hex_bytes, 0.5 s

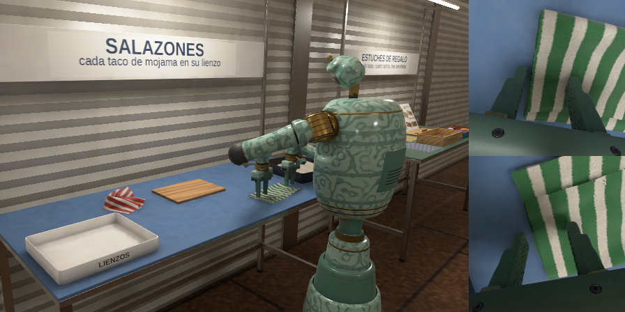R 300 613 1941, -3 100 -4, -66 -5 -75, 43. L 145 614 1767, 3 100 3, 66 -4 75, 43. Base. Camera 643, 1 24 97, 100 -2 0

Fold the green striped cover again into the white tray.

7FE7FA8D08008008009AD7FD7F18CA8008008009AC800800800
